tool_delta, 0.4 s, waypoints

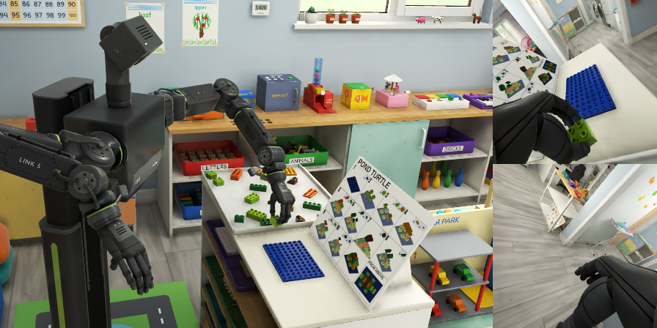R -196 637 889, -1 100 0, 81 0 -59, 81, tips 13 -10 103, 18 89 104, 3 90 105, -11 90 102, -24 88 86. L 141 846 1520, -12 99 -9, -57 1 82, 26, tips 13 -21 104, 20 -60 105, 5 -60 105, -8 -36 47, -18 -35 42. Base. Camera 910, 2 40 92, 100 -5 0

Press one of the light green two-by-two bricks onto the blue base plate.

R500500500500500500500t500500500 L499405509497500534485t503474491i498514497m500513495r500500500l500500500 B500500500
